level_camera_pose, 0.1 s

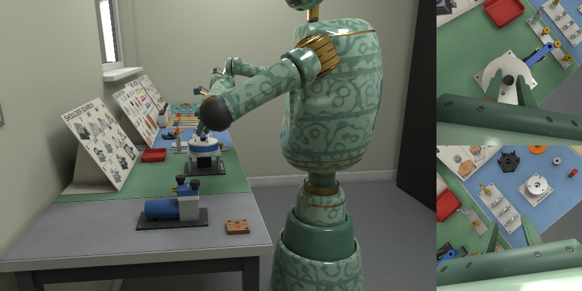R -32 252 1580, -47 85 22, 43 0 90, 44. L -68 297 1222, -38 84 40, 72 0 69, 28. Base. Camera 1268, -1 28 96, 100 3 0
R492563645453585522543500590044 L483574556462584540572500569028 B500500500

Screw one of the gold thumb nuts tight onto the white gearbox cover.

R486570638463591516539500592044 L480568548459584536565500576028
